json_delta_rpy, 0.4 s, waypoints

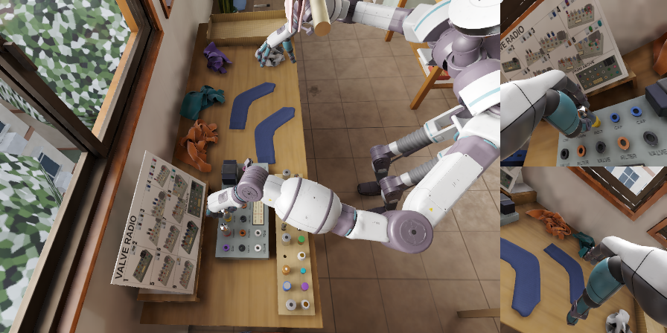R 708 -295 1052, 0 0 -100, 100 0 0, 119, tips 21 -14 152, 30 130 154, 6 130 155. L 962 364 936, 1 -1 -100, -99 -13 -1, 23, tips 22 -36 152, 33 -79 154, 9 -79 154. Base. Camera 817 735 1867, 4 -51 -86, -100 4 -7

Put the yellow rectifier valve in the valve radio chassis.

{"right": {"position": {"x": -0.2, "y": -0.1, "z": 0.0}}, "left": {"position": {"x": 0.3, "y": -0.9, "z": -15.9}, "rotation": {"roll": 0.0, "pitch": -0.1, "yaw": 0.0}, "grip": 0.07, "thumb": {"thumb_x": 0.6, "thumb_y": -9.1, "thumb_z": -2.1}, "index": {"index_x": -0.8, "index_y": 4.2, "index_z": -1.0}, "middle": {"middle_x": -0.1, "middle_y": 4.8, "middle_z": -1.8}}, "base": {"forward": 0.0, "left": 0.2, "turn_left": 0.0}}
